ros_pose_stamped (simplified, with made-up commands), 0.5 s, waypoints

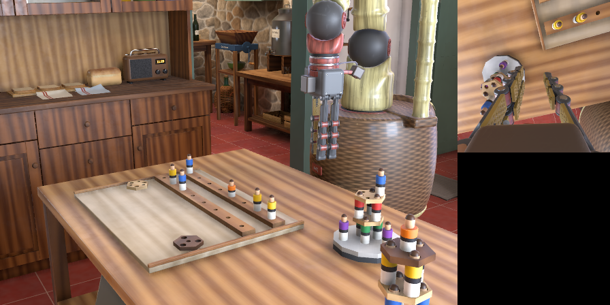R 417 430 206, 0 0 -100, 0 -100 0, 34. Base. Camera 982 1478 537, -30 -91 -28, -95 32 -2
pose: {position: {x: 0.4172, y: 0.4299, z: 0.2064}, orientation: {x: -1.000, y: 0.001, z: -0.002, w: 0.002}}
gripper: {position: 0.0342}
base: {forward: 0.0000, left: 0.0000, turn_left: 0.000}

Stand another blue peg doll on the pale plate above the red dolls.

pose: {position: {x: 0.5295, y: 0.2731, z: 0.1675}, orientation: {x: -1.000, y: 0.001, z: -0.005, w: -0.001}}
base: {forward: 0.0002, left: 0.0001, turn_left: 0.000}
